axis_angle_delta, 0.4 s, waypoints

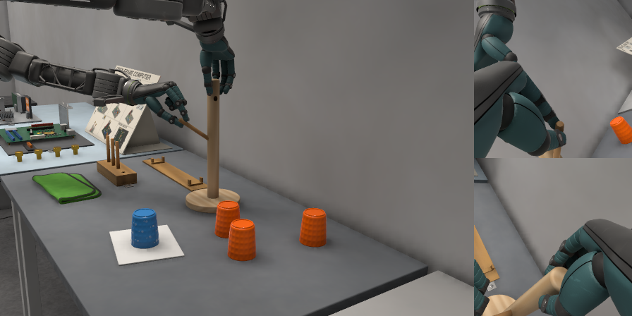R 638 -75 1097, -3 1 -100, 84 55 -2, 21, tips 15 30 124, 21 67 125, 4 66 125, -12 62 121. L 562 -58 1027, 42 -58 -70, -39 57 -72, 0, tips 15 -37 125, 16 -56 126, 6 -45 64, -10 -43 56. Base. Camera 7 -1094 1262, 55 79 -27, 82 -56 2

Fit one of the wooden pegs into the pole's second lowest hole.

right position: 0.1 0.0 0.1; gripper: 0.7; thumb: 0.2 2.6 -1.0; index: -0.1 -1.8 -0.6; middle: 0.1 -0.8 -0.3; ring: 0.0 0.0 0.0
left position: 0.8 -0.1 -0.5; rotation: 0.54 -0.78 0.31 0.1; thumb: 0.0 -0.9 -0.3; index: 0.1 0.8 -0.2; middle: 0.0 0.0 0.1; ring: 0.0 0.0 0.0
base: 0.0 0.0 0.0
